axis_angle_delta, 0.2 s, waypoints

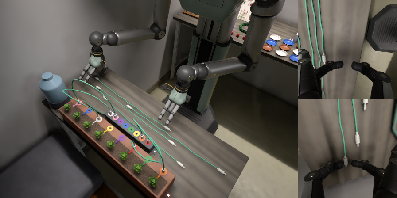R 497 -385 42, 19 -2 -98, 98 -8 19, 17, tips 0 -18 129, 23 103 129, 0 17 131, -23 103 129. L 421 111 42, 17 -1 -99, -99 1 -17, 17, tips 0 18 129, 23 -98 133, 0 -17 131, -23 -102 129. Base. Camera 968 396 855, -50 -41 -76, -64 77 0

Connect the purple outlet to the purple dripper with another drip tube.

right position: 0.0 -0.2 -0.1; gripper: 1.7; thumb: 0.0 -0.1 0.0; index: 0.0 0.0 0.0; middle: 0.0 0.1 0.0; ring: 0.0 0.0 -0.1
left position: -0.1 -0.7 -3.0; rotation: 0.01 0.99 0.13 9.9; gripper: 1.7; thumb: 0.0 0.0 0.0; index: 0.0 -0.4 -0.4; middle: 0.0 -0.2 0.0; ring: 0.0 0.0 0.1
base: 0.0 0.1 0.0
